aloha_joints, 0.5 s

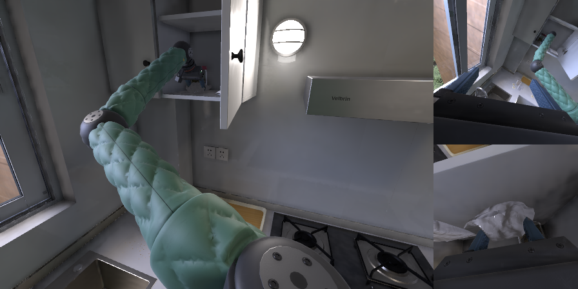R joints 100 21 60 71 -87 -76 -4, 577 -1051 788, 0 -67 -74, 100 0 0, 62. L joints 80 37 -30 111 -83 70 12, 704 83 907, 34 -89 -29, -91 -39 12, 110. Torso joints 886. Camera 101 -90 866, 34 -88 -34, -93 -36 1
[1.394, 0.640, -0.526, 1.934, -1.456, 1.215, 0.202, 1.00, 1.739, 0.367, 1.046, 1.234, -1.511, -1.329, -0.062, 0.56, 0.886]

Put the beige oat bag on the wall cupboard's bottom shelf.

[1.396, 0.639, -0.527, 1.933, -1.458, 1.215, 0.202, 1.00, 1.735, 0.367, 1.048, 1.234, -1.507, -1.327, -0.065, 0.51, 0.886]
